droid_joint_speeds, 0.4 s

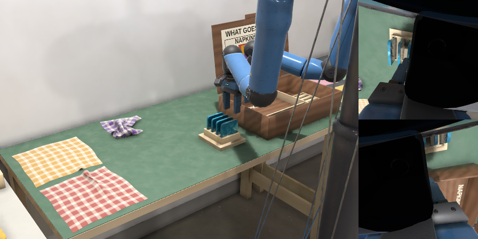R joints -26 4 100 1 -106 -64, 407 -52 963, -5 0 -100, 100 0 -5, 52. L joints -24 3 100 1 -106 -65, 408 61 963, -5 0 -100, -100 0 5, 52. Torso joints 845. Base. Camera -800 1192 1678, 74 -53 -42, -59 -81 -1

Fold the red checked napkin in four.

[0.00, 0.00, 0.00, 0.00, 0.00, 0.00, 0.44, 0.00, 0.00, 0.00, 0.00, 0.00, 0.00, 0.45, 0.000, -0.005, 0.255, 0.001]
